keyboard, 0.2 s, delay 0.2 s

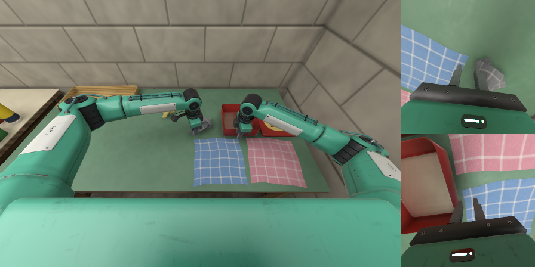R 204 585 413, -1 100 1, 2 1 -100, 25. L -32 577 429, 3 100 -2, -30 3 95, 30. Base. Head 0 54. Camera 660, 0 81 58, 100 0 0

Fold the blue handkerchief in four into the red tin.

R> f1 L> d6 f5 s8 e4 j1 x3
